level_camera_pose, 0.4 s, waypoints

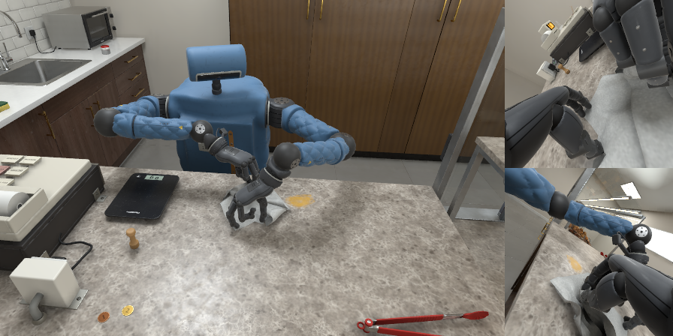R -7 606 824, 32 93 -19, 80 -37 -48, 0, tips 17 44 121, 24 57 124, 6 54 123, -14 43 57. L -11 634 680, 3 99 -13, 98 -1 19, 62, tips 17 -9 124, 28 -92 124, 6 -84 125, -13 -40 67. Camera 1552, 0 56 83, 100 0 0
R498652456532593481580463452000t500500500i500500500m500500500r500500500 L497659420503599487598499519062t500500500i500500500m500500500r500500500

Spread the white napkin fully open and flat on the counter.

Rt503521490i499487495m500490495r500499500 L497660419505599487598498522061t501497500i500503501m500502500r500500499
